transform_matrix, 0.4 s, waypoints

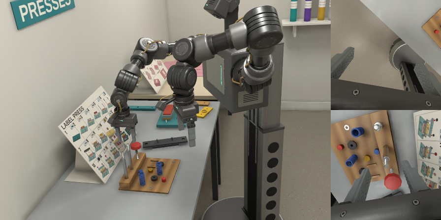R 583 48 982, 0 0 -100, 88 -48 0, 57. L 413 435 1168, 0 0 -100, 0 -100 0, 110. Base. Camera 695 1442 1759, -19 -88 -43, -96 25 -9
right matrix: 0.482 0.876 -0.002 0.583 0.876 -0.482 -0.003 0.048 -0.003 -0.001 -1.000 0.982; gripper: 0.057
left matrix: 1.000 0.000 0.000 0.413 0.000 -1.000 0.000 0.435 0.000 0.000 -1.000 1.168; gripper: 0.110
base: 0.000 0.000 0.000

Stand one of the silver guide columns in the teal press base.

right matrix: 0.482 0.876 0.006 0.582 0.876 -0.482 0.005 0.048 0.008 0.003 -1.000 0.906; gripper: 0.029
